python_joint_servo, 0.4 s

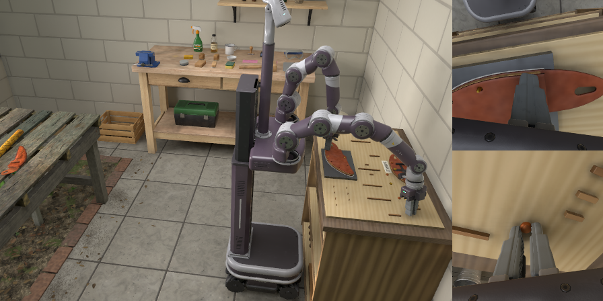R joints 10 55 17 55 -12 46 57, 604 -322 27, 10 -16 -98, 87 50 1, 13. L joints -18 8 30 131 -1 11 -1, 284 116 55, 1 0 -100, 34 94 1, 0. Torso joints 691. Base. Camera -7 -1654 1097, -12 84 -53, 99 15 1
right.servo_j([0.182, 0.966, 0.291, 0.956, -0.201, 0.806, 0.998])
right.gripper.move(0.013)
left.servo_j([-0.313, 0.139, 0.517, 2.283, -0.025, 0.198, -0.014])
left.gripper.move(0.000)
torso.move(0.691)
base.move(0.000, 0.000, 0.000)

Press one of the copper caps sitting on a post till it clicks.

right.servo_j([0.180, 0.964, 0.284, 0.952, -0.200, 0.819, 0.996])
right.gripper.move(0.000)
left.servo_j([-0.311, 0.168, 0.536, 2.270, -0.016, 0.169, -0.024])
torso.move(0.689)
